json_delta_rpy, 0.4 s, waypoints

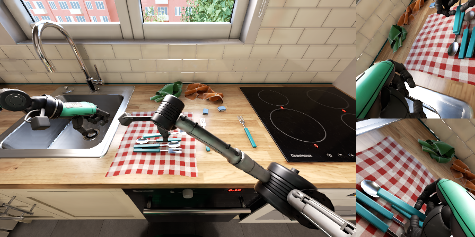R 441 49 198, -2 0 -100, 99 11 -2, 4, tips 17 33 107, 18 58 108, 7 45 62, -10 43 56, -22 42 51. L 455 296 220, 6 -5 -100, -73 68 -8, 13, tips 17 -27 107, 18 -67 108, 7 -43 74, -10 -40 66, -22 -39 60. Base. Head 0 39. Camera 120 0 590, 73 0 -69, 0 -100 0

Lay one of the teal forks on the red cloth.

{"right": {"position": {"x": -1.6, "y": 35.1, "z": -19.9}, "rotation": {"roll": 0.0, "pitch": -0.4, "yaw": -6.4}, "grip": 0.00, "thumb": {"thumb_x": 0.5, "thumb_y": 5.9, "thumb_z": -2.0}, "index": {"index_x": 1.5, "index_y": -8.9, "index_z": -5.6}, "middle": {"middle_x": 0.0, "middle_y": -0.8, "middle_z": 0.5}, "ring": {"ring_x": -0.1, "ring_y": 0.3, "ring_z": -0.3}, "little": {"little_x": 0.7, "little_y": -0.9, "little_z": 0.9}}, "left": {"position": {"x": 4.6, "y": 6.7, "z": -0.3}, "rotation": {"roll": 0.0, "pitch": 0.0, "yaw": -2.0}, "thumb": {"thumb_x": 0.0, "thumb_y": -0.1, "thumb_z": -0.1}, "index": {"index_x": 0.0, "index_y": -0.1, "index_z": 0.0}, "middle": {"middle_x": 0.0, "middle_y": -0.1, "middle_z": -0.7}, "ring": {"ring_x": 0.0, "ring_y": 0.0, "ring_z": -0.1}, "little": {"little_x": 0.2, "little_y": 0.0, "little_z": 0.1}}, "head": {"pan": 0.1, "tilt": 0.1}}
